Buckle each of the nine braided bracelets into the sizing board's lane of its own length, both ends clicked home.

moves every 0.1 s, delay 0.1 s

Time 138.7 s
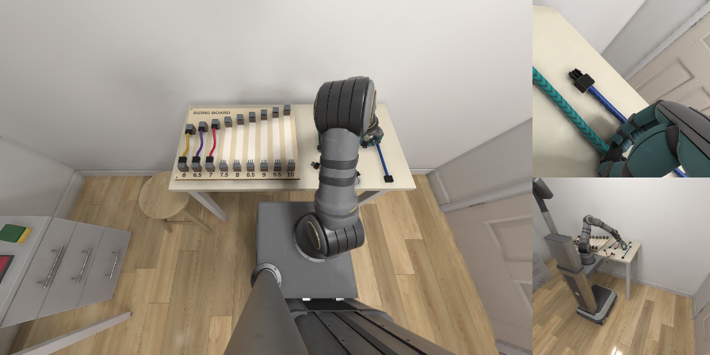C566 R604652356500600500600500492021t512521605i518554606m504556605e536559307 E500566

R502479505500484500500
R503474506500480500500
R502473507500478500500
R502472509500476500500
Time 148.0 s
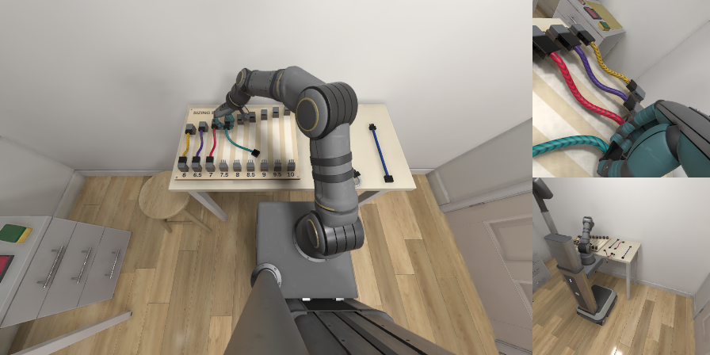C566 R463642368500600500400500505020t515522605i518554606m504555605e530564311 E500566

R501501510500497500500
R501500512500498500500
R501500513500498500500
R502499514500497500500
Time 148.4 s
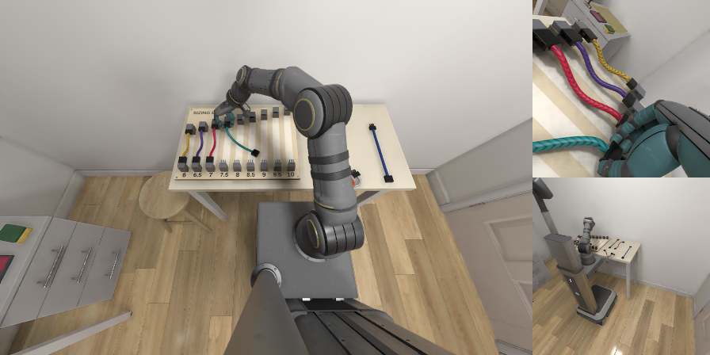C566 R463642371500600500400500500020t514522605i518554606m503555605e529567313 E500566

R503499513500496500500t501527489i499480492
R504499514500496500500
R504499514501497500500
R504499513501498500500t496526490
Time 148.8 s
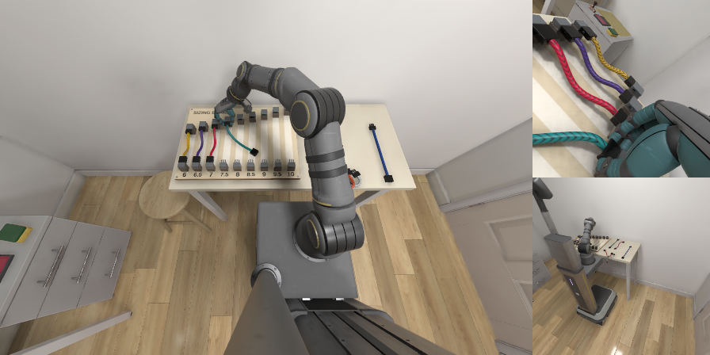C566 R463642375500600499400500495020t518522604i520555606m503555605e528571317 E500566

Rt497526490i496480492
hold
hold
hold
